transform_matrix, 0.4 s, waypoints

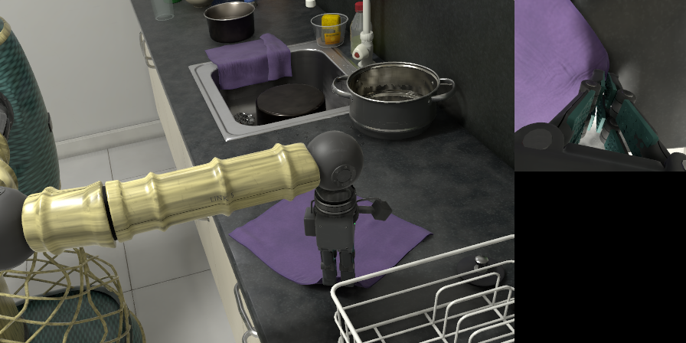R 663 -772 939, 2 4 -100, -46 -89 -4, 3. Camera 382 -1527 1677, 18 82 -54, 96 -27 -10
matrix: 0.887 -0.461 0.019 0.663 -0.461 -0.886 0.040 -0.772 -0.002 -0.044 -0.999 0.939; gripper: 0.003

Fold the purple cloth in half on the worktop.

matrix: 0.723 -0.691 0.003 0.702 -0.691 -0.723 0.012 -0.750 -0.006 -0.011 -1.000 0.994; gripper: 0.000
